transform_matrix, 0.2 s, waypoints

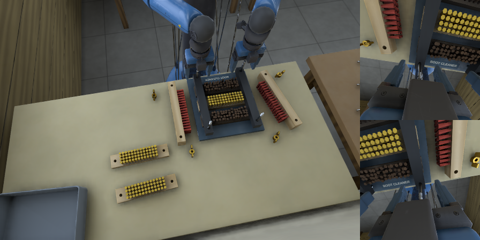R 281 -92 90, 0 0 -100, -1 -100 0, 76. L 282 91 91, 1 0 -100, 0 -100 0, 76. Base. Camera 757 -234 789, -38 5 -92, 17 99 -1
right matrix: 1.000 -0.006 -0.001 0.281 -0.006 -1.000 0.002 -0.092 -0.001 -0.002 -1.000 0.090; gripper: 0.076
left matrix: 1.000 -0.004 0.006 0.282 -0.004 -1.000 -0.002 0.091 0.006 0.002 -1.000 0.091; gripper: 0.076
base: 0.000 0.000 0.000

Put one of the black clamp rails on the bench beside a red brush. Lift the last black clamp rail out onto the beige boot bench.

right matrix: 1.000 0.003 0.002 0.281 0.003 -1.000 0.005 -0.092 0.002 -0.005 -1.000 0.067; gripper: 0.049
left matrix: 1.000 0.007 -0.002 0.282 0.007 -1.000 0.001 0.091 -0.002 -0.001 -1.000 0.067; gripper: 0.049
